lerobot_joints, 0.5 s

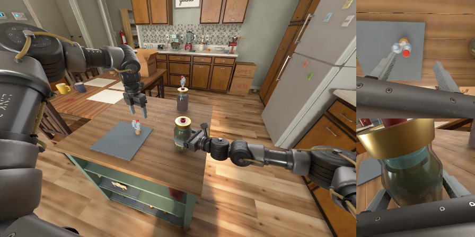R joints 77 20 -103 101 6 -20 78, 577 115 81, 44 86 -25, 89 -46 0, 91. L joints 125 31 -133 80 -71 33 -61, 594 361 160, 0 -1 -100, -25 -97 1, 76. Torso joints 619. Base. Camera 134 22 529, 77 20 -60, 25 -97 0
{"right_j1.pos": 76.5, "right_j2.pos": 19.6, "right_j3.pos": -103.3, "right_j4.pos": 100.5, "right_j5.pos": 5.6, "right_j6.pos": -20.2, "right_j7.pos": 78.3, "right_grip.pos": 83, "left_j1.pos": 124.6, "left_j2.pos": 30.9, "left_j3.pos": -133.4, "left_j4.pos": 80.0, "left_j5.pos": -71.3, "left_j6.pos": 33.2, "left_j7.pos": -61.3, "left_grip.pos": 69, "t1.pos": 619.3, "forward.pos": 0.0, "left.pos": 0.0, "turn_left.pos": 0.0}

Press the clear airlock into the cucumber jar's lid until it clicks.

{"right_j1.pos": 76.5, "right_j2.pos": 19.6, "right_j3.pos": -103.3, "right_j4.pos": 100.4, "right_j5.pos": 5.6, "right_j6.pos": -20.1, "right_j7.pos": 78.3, "right_grip.pos": 74, "left_j1.pos": 123.9, "left_j2.pos": 33.1, "left_j3.pos": -135.9, "left_j4.pos": 77.2, "left_j5.pos": -71.0, "left_j6.pos": 32.6, "left_j7.pos": -57.1, "left_grip.pos": 69, "t1.pos": 619.5, "forward.pos": 0.1, "left.pos": 0.0, "turn_left.pos": 0.0}
